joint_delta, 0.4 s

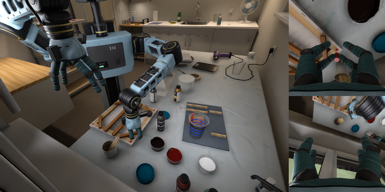R joints 138 18 -122 67 136 -98 -21, 509 -124 407, 0 0 -100, 50 87 0, 112, tips 19 -66 131, 19 66 131, -19 66 131, -19 -66 131. L joints 94 15 -110 84 98 -72 -117, 474 24 69, -4 0 -100, 100 -7 -3, 29, tips 18 23 131, 19 -23 131, -19 -10 129, -19 10 128. Torso joints 641. Base. Camera 917 -56 602, -78 25 -57, 35 94 -6

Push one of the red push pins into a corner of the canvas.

Ri500500500m500500500 L496499501501497504495499t500500500i500500500m500520489r500480489 B500500500
